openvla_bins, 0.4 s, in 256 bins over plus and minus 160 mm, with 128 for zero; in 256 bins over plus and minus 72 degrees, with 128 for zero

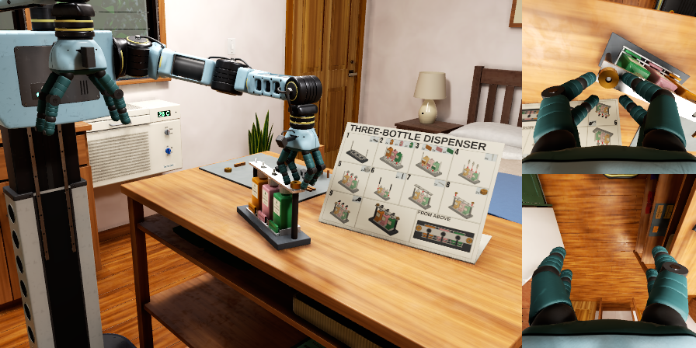R -301 -91 816, -1 95 31, 74 -20 64, 112, tips 19 -66 131, 19 66 131, -19 66 131, -19 -66 131. L 96 15 1186, -1 95 31, -76 -21 62, 33, tips 19 25 131, 19 -25 131, -19 -23 131, -19 23 131. Base. Camera 548, 1 -95 -31

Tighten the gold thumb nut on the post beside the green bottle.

128 128 128 128 128 128 255 128 128 128 128 128 128 128 128 128 128 128 128 124 115 125 129 103 120 77 128 128 128 128 128 128 128 128 128 128 129 128 128 128 128
